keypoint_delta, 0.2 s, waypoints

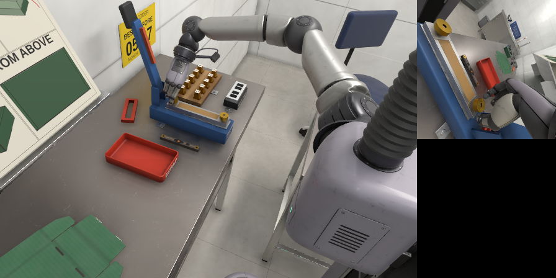R -47 563 751, -21 98 5, -23 0 -97, 18, tips 4 19 103, 12 63 106, 6 37 62, -9 33 55. Base. Camera 645, 7 69 72, 99 -10 0

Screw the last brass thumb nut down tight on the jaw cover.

R501502502503499513497499488t505488502i500500500m499500500r500500500 B500500500
